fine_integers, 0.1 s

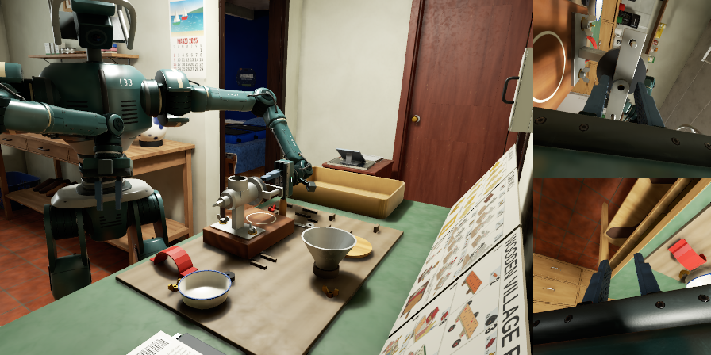R 259 -27 126, 34 -12 -93, 33 94 0, 33. L 359 379 151, 39 -92 -1, 1 -1 100, 36. Base. Camera 1195 -142 450, -82 51 -27, 53 85 3
25868,-2742,12593,4611,27373,-865,3295,35919,37874,15091,15597,3180,3059,3582,0,0,0

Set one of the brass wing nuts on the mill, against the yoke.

25864,-2738,12600,4607,27373,-880,3295,35057,39937,15086,15582,3184,3076,3582,-14,17,3
